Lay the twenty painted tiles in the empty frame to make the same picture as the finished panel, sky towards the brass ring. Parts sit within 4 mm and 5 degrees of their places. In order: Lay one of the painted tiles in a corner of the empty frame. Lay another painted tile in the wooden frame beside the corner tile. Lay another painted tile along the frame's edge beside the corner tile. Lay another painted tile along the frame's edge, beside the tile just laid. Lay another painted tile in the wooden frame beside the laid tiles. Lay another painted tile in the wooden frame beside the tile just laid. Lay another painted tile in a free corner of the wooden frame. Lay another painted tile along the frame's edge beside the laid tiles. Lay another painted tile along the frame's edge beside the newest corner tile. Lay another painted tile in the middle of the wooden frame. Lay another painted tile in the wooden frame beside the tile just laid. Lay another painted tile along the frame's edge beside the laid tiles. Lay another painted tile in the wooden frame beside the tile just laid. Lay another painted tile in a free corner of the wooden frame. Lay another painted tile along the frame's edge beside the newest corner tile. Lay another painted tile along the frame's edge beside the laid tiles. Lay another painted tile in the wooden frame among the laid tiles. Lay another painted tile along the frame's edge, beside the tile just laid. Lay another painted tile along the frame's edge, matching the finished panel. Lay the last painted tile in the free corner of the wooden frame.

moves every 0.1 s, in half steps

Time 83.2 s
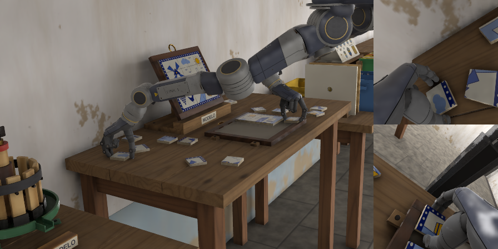C516 R596620689507600494582491443049t515514624i523578625m506578625r490543556l478542551e635558737 L438624620499600501592501461068t515495625i524411626m506412625r490460566l479461560e531558576

Rt500501500i500499500m500499500 L504506499500498500500t501481499i499508500m500510499r500500497l500500497
R501498502501500502500t500499500i500502500m500501500 Lt502469496i499514500m500515498l501500497
R500498500505500506500t500498500i500503500m500503500e502488506 L503506500500500500500t502469495i499514499m500514497r500500497
R502496499510500513500t500497500i500504500m500504500 Lt502472494i499514498m500516497r500500497l501499498
R505492496516500520500t500493500i500507500m500508500r500499502l500499501 Li499515498m500517497l501499498
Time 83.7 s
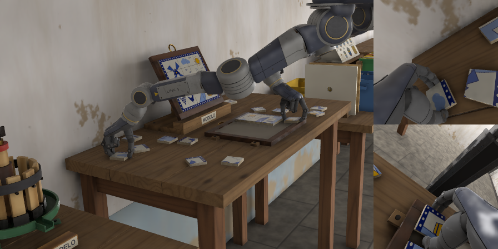C516 R596620690502600498582497443056t514511624i524581625m506582625r490543556l478542551e636556738 L438624620500600501592500462050t515484624i523420625m506420625r490460562l479460556e531558576

R502490496516500523500i500507500r500497503l501497503 Lt502472493r500500497l500500498
R494492502511500517500r500498506l501498505 Lt502471493l500500498
R484496512506500511500t501499500r500499504l500499503 Lr500499497l500500498
R476498519r500500503l500500502
R479500519r500500502l500500502 Lr500499498l500499498
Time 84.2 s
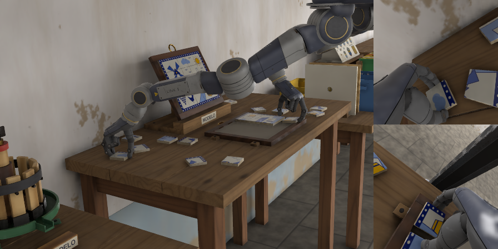C516 R593618692489599508581514443069t515505624i524588625m506588625r490540562l478539556e638554739 L438624620500600501592500462049t515485624i523420625m507421625r490459558l479460553e531558576

R486500514r500500502
R491500507r500500502l501500502 L506496501
Rr500500502 L510476503499498498500i500512498m499515496r500499499l500499499
R503490498r500500502l500500502 L524458514499492496500
R508476497 L546448530498484494500t502472494r499499499
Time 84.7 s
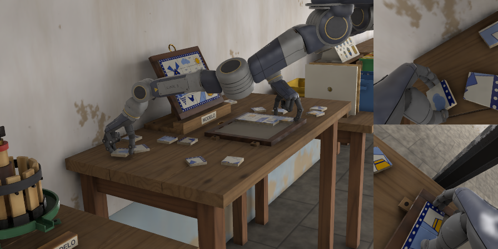C516 R590618694489599507581513443069t515505624i524589625m506589625r490540565l479539558e637554739 L440620622502600500593498464049t515485624i524420625m506421625r490458556l478458551e531557573

R518470504499502498500l500500501e507482509 L573454547497474492500e500486474
R529472518495506494500 L592462562498464491500e498488488
R545484538493510491500 L603474569498460491500e496498508
R566496560493516491500 L606486572498460491500t501473494m500514496r500499500e496506527
R584502574493520491500e602488519 L608494572500460490500e495510542
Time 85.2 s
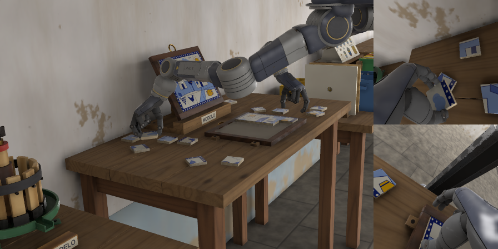C516 R600612702495600504577506437069t515505624i524589625m506589625r490540566l479539559e649551743 L465612638509600500600491496049t515485624i524421625m506421625r490458556l478458551e532556571

R595504581493522491500e608466517 L608496572499458493500e495512552
R592504578494522492500e602466506 L610498571499458496500e497514564
R581506566498520497500e590480495 L610498571500460497500e499514572
R563512550499514498500e567492491 L609500570500460497500e503514582
R540518532502510499500 L609502570499460498500e509514592
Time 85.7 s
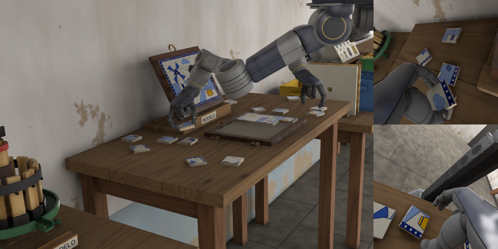C516 R623614721500600499564499423069t515505624i524589625m506589625r490540566l479539559e676545744 L495611658511599505593488534049t515485624i524421625m507421625r490457556l478458551e532560587

R521518517 L607500571497460502500e517512602
R508508507 L607502571497460502500e526512607
L607502571495458504500e536508609
L607502568495458507500e545502615
L601504563495462507500e543482609
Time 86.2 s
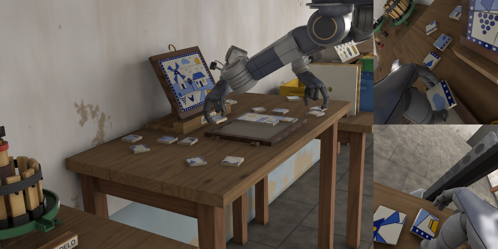C516 R626617723500600500562500422069t515505624i524589625m506589625r490540566l479539559e678545743 L524612678505600505573493568049t515485624i524421625m507421625r490457556l478458551e540563616

L588510556494468505500t502474494e541466597
L566516542494476505500e541472577
L544520526495484504500e537488553
L523518513498490501500
hold
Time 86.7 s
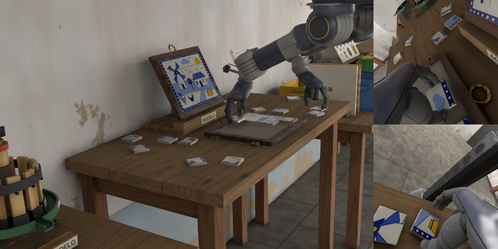C516 R626617723500600500562500422069t515505624i524589625m506589625r490540566l479539559e678545743 L540617688499600500557501582049t515485624i524421625m507421625r490457556l478458551e550558635

L500500497
L500498497
Lt503473494
hold
R502500496
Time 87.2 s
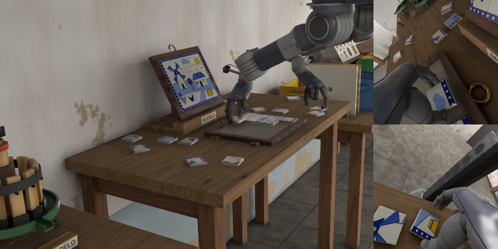C516 R626617723500600500562500422069t515505624i524589625m506589625r490540566l479539559e678545743 L541617688500600500557500582049t516485624i524421625m507421625r490457556l478458551e550558635

L499500496
hold
hold
hold
R501518494 L502500499500502500500
